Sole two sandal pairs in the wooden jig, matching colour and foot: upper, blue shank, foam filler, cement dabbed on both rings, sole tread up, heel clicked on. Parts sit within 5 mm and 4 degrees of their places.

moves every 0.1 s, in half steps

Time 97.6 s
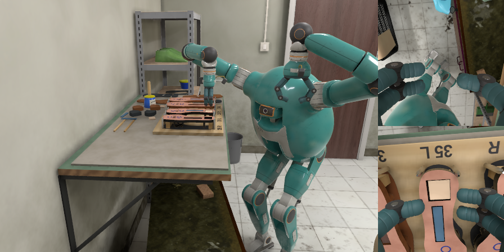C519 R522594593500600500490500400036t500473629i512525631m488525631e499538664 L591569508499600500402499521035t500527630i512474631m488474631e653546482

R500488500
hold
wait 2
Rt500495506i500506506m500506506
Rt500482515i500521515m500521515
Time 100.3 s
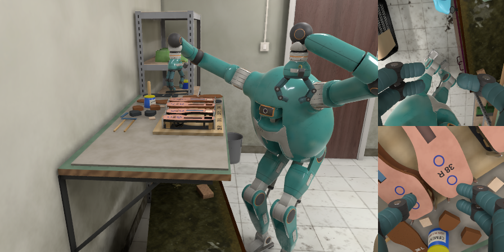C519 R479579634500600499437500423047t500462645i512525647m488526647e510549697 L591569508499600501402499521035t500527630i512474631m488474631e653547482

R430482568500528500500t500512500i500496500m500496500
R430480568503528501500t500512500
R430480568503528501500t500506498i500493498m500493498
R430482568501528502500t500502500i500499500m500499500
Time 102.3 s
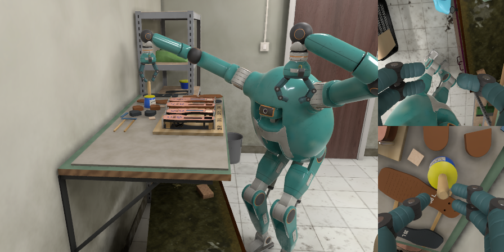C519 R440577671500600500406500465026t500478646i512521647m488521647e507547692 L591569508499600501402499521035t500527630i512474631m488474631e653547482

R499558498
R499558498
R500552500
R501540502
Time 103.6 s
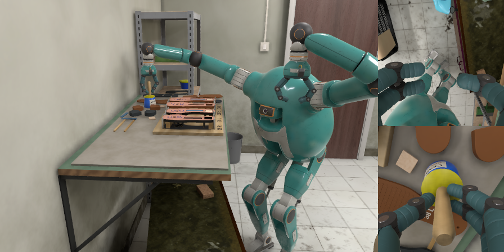C519 R440593671500600500406500465014t500484646i512515647m488516647e509551697 L591569508499600500402499521035t500527630i512474631m488474631e653547482

Rt500505500i500494500m500494500
Rt500501499i500498499m500499499
Rt500508496i500493497m500494497
Rt500516492i500487494m500488494
Rt500522489i500483492m500484493
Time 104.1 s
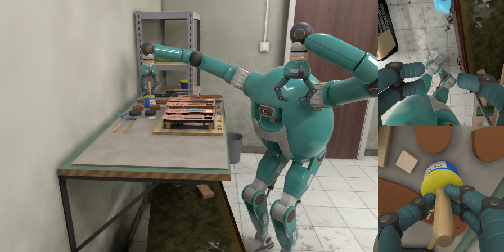C519 R440593671500600500406500465008t500487645i512512647m488512646e509551697 L591569508499600500402499521035t500527630i512474631m488474631e653547482

R500498500i500484493
R500488500t500519490
R502474499
R502452499
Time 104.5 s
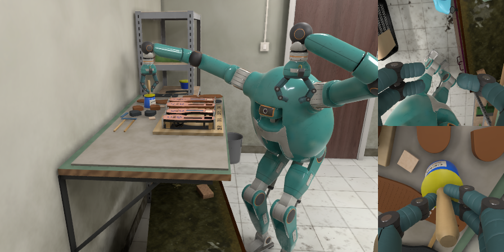C519 R440590671500600499406500465006t500488644i512511646m488512646e509551696 L591569508499600500402499521035t500527630i512474631m488474631e653547482

R505436497
R533440485
R564454472
R586474462
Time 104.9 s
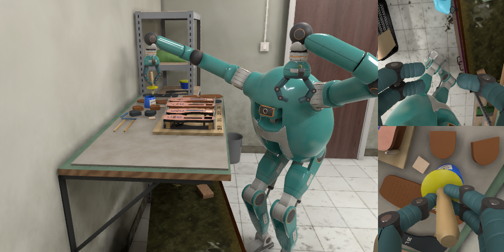C519 R448578667500600500406499465006t500488644i512511646m488512646e510549698 L591569508499600501402499521035t500527630i512474631m488474631e653547482

R592492459
R571500468
R548502479
R536502483
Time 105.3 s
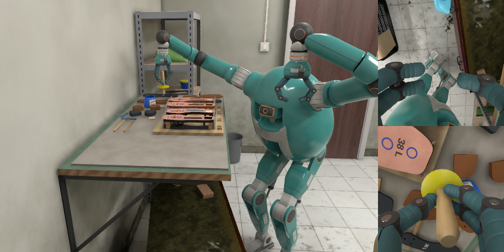C519 R463577661499600500406499465006t500488644i512511646m488512646e515552704 L591569508499600501402499521035t500527630i512474631m488474631e653547482

R535500485
R535498485e512500509
R539500483e512496509
R551508477
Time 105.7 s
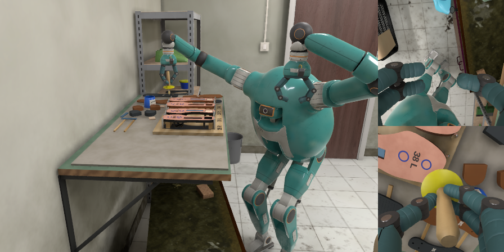C519 R471577657500600500406499465006t500488644i512511646m488512646e517552707 L591569508499600500402499521035t500527630i512474631m488474631e653546482

R555514475
R537518484
R517520493
hold
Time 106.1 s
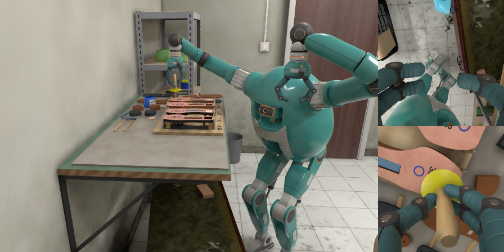C519 R479581654500600500406499465006t500488644i512511646m488512646e519553709 L591569508499600501402499521035t500527630i512474631m488474631e653547482

hold
hold
R500504500497500499500
R501508502494500501500
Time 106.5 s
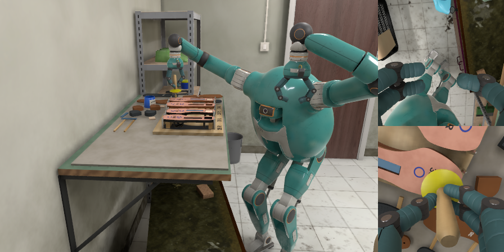C519 R479581653500600499406500465006t500488644i512511646m488512646e520553710 L591569508499600501402499521035t500527630i512474631m488474631e653547482

R501512502
R501510502
R500506500
hold
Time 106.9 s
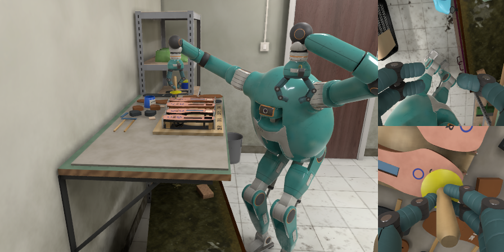C519 R480583654499600497406498465006t500488644i512511646m488512646e521554711 L591569508499600500402499521035t500527630i512474631m488474631e653546482

Rt500518491i500483492
R498502501
hold
R500496500
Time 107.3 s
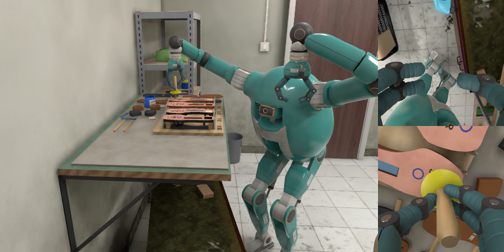C519 R479583654499600497406498465006t500488644i512511646m488512646e521554711 L591569508499600500402499521035t500527630i512474631m488474631e653547482

R502488499
R508486498
R520490498
R538494498
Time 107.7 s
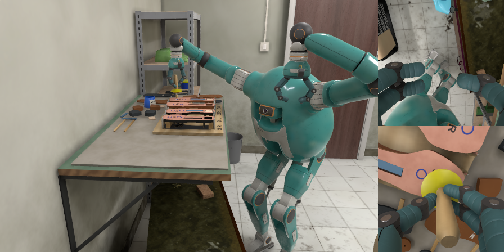C519 R481581653499600497406498465006t500488644i512511646m488512646e521554711 L591569508499600501402499521035t500527630i512474631m488474631e653547482

R551498497
R545502498
R529506498
R512512498
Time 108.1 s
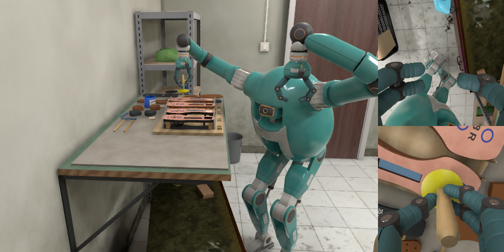C519 R490581653499600497406498465006t500488644i512511646m488512646e525555714 L591569508499600500402499521035t500527630i512474631m488474631e653547482

R504516500
R500512500
R500504500
R500496500
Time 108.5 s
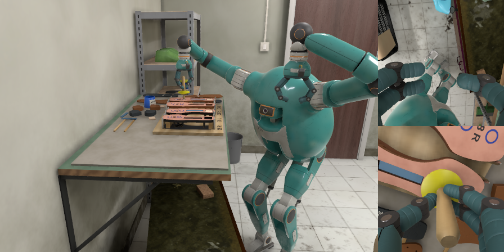C519 R491583653499600497406498465006t500488644i512511646m488512646e526555715 L591569508499600500402499521035t500527630i512474631m488474631e653546482

R499490498500500500500
R499486489
R499488478
R498492455
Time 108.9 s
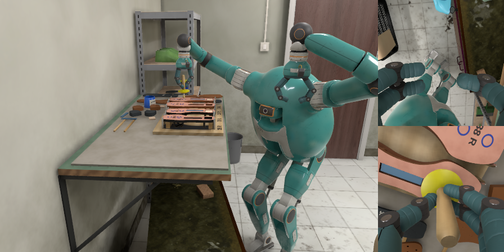C519 R491581651499600497406498466006t500488644i512511646m488512646e523554713 L591569508499600500402499521035t500527630i512474631m488474631e653547482

R497498431
R496500409
R495500395
R497500390
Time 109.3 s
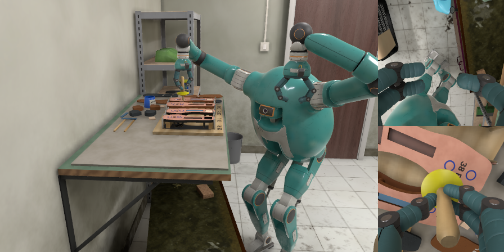C519 R490581632499600497406498465006t500488644i512511646m488512646e512550700 L591569508499600500402499521035t500527630i512474631m488474631e653546482

R497500390e447478415
R496498393e454478411
R496498393e462480409
R496500404
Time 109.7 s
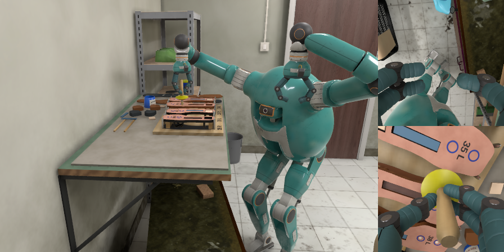C519 R490581608500600497406499465006t500488644i512511646m488512646e501546680 L591569508499600500402499521035t500527630i512474631m488474631e653547482

R498500421
R498502446
R499504469
R500502487
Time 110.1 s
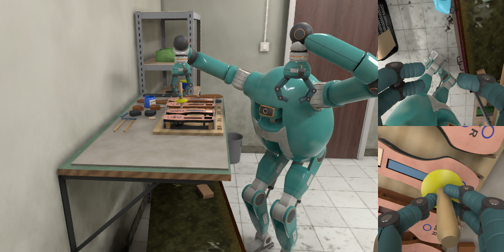C519 R489581596500600497406499466006t500489644i512510646m488512646e498544669 L591569508499600500402499521035t500527630i512474631m488474631e652547482

hold
R500500500
hold
R500502500
R501510502499500503500
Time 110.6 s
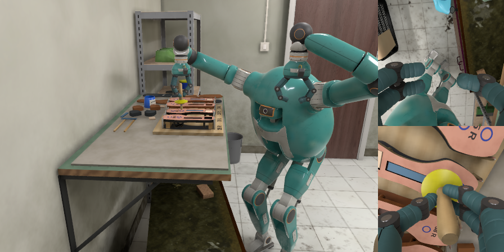C519 R489581595499600497406498465006t500488644i512510646m488512646e498544668 L591569508499600500402499521035t500527630i512474631m488474631e653547482

R503518501
R503514501
R501506502
R498500501
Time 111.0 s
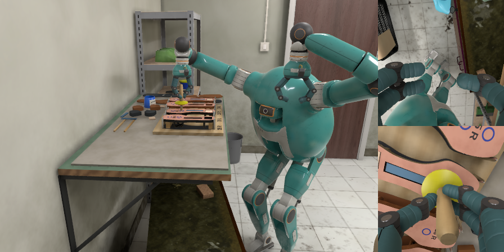C519 R490583595498600496406497465005t500488644i512510646m488512646e498545669 L591569508499600500402499521035t500527630i512474631m488474631e653547482

R496494502
R492490502
R483488502
R467492502
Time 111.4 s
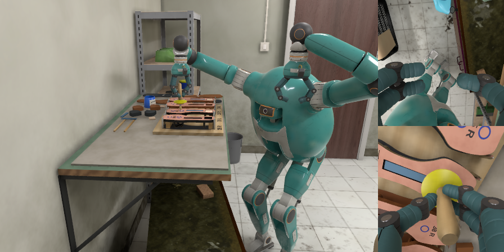C519 R488581596498600496406497466005t500488644i512510646m488512646e498545669 L591569508499600500402499521035t500527630i512474631m488474631e653547482

R454498503
R458502502
R471506502
R488512502
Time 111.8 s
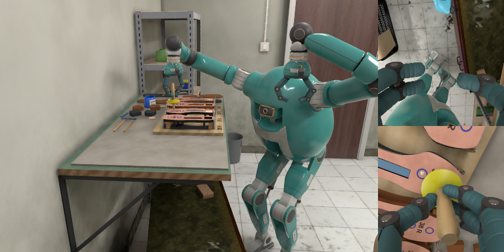C519 R479581596499600496406497465005t500488644i512510646m488512646e497546668 L591569508499600500402499521035t500527630i512474631m488474631e653547482

R498516501
R500512500
hold
R500500500
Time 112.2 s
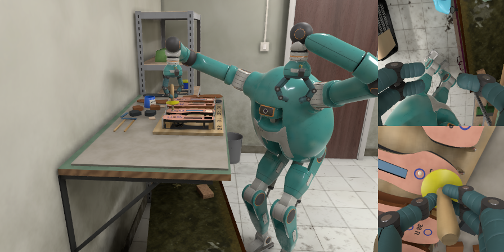C519 R479583596498600496406497466005t500488644i512510646m488512646e497546668 L591569508499600500402499521035t500527630i512474631m488474631e653547482

R500494500
R499494498
R500494500
hold
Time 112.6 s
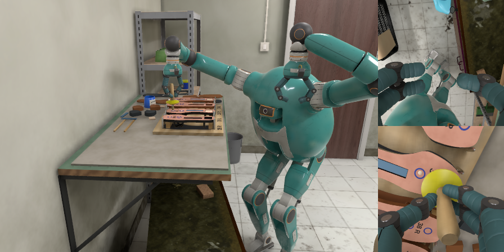C519 R479582596498600496406497466005t500488644i512510646m488512646e497546668 L591569508499600501402499521035t500527630i512474631m488474631e653547482

hold
R497488504
R492476514
R479472541
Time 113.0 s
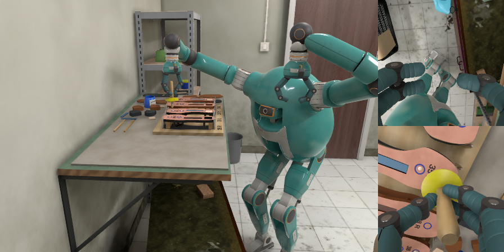C519 R478578598498600496406497465005t500488644i512510646m488512646e497546668 L591569507499600501402499521035t500527630i512474631m488474631e653547482

R467476568e512498543
R456486587e517500557
R452496597
R451502597502500499500t500518492i500486494m500484493
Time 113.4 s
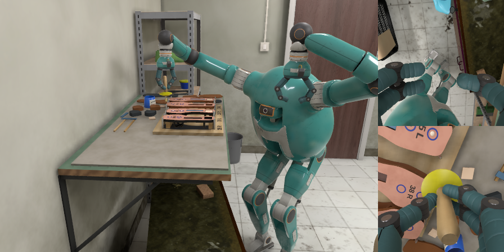C519 R468576618498600496406497466005t500488644i512510646m488512646e501546680 L591569508499600500402499521035t500527630i512474631m488474631e653546482

R451504597
R451504597
R451504597
R451504597
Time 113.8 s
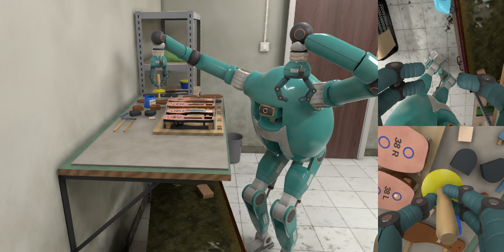C519 R457577639499600496406498465006t500488645i512510646m488512646e504549690 L591569508499600501402499521035t500527630i512474631m488474631e653546482

R452504597
R452504597
R451504597
R451508597
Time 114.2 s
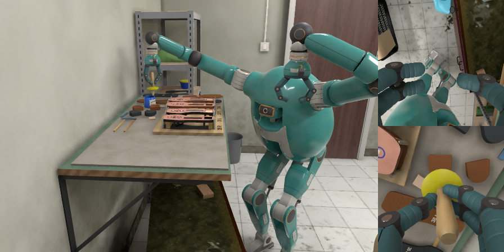C519 R446578660499600496406498466006t500488645i512510646m488512646e507551694 L591569508499600501402499521035t500527630i512474631m488474631e653546482

R455518588
R472548556
R488572525
R497564506
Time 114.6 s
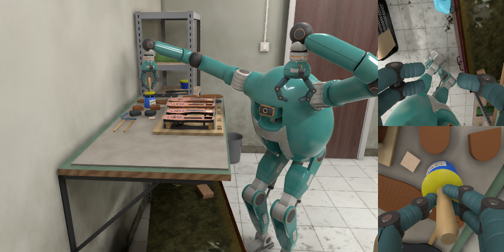C519 R441589671499600497406498465006t500488645i512510646m488512646e508553697 L591569508499600501402499521035t500527630i512474631m488474631e653546482

R498542501
R499520498
hold
hold
R501502502
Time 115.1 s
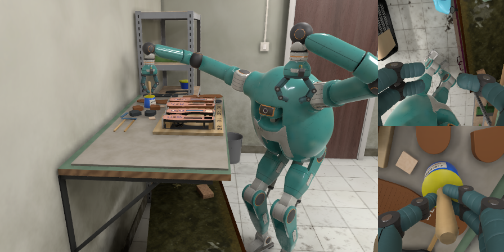C519 R441593671498600497406497465006t500488645i512510646m488512646e509553699 L591569508499600501402499521035t500527630i512474631m488474631e653546482

Rt500514493i500489495m500488495
R500502500t500505498i500496498m500496498
R499500498t500499500i500501500m500501500
Rt500498500i500502500m500502500
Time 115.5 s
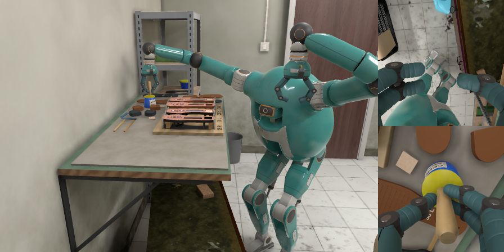C519 R441593671498600497406497465008t500487645i512511646m488513646e509553699 L591569508499600500402499521035t500527630i512474631m488474631e653546482

R500498500t500497500i500503500m500503500
R500488500t500496500i500504500m500504500
R500470500t500488500i500515500m500513500
R499442498t500480500i500526500m500523500
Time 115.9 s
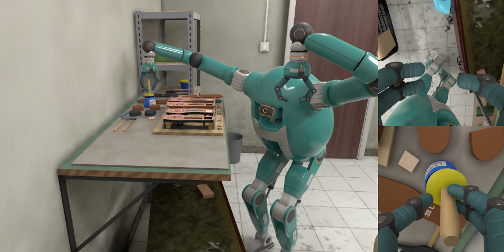C519 R441588671498600497406497466026t500478645i512520646m488523646e509553698 L591569508499600500402499521035t500527630i512474631m488474631e653546482

R500422500t500477500i500533499m500531498
R503434505500498500500i500530497m500527497
R503456510502494499500t500491500i500512499m500509499
R502468512502492499500i500498501m500497501e500480488
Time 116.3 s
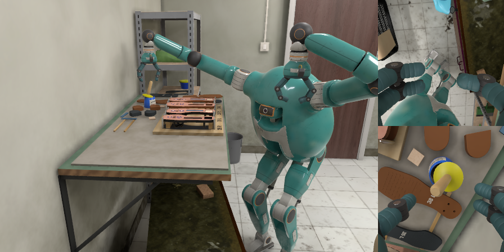C519 R441575672499600497407498463072t500459645i512549645m488548645e506551693 L591569508499600500402499521035t500527630i512474631m488474631e653546482

R502470512500492500500i500492502m500492502e508470493
R503470519500490500500e511470496
R510492543501478502500e514492517
R513520566501466502500e521514539
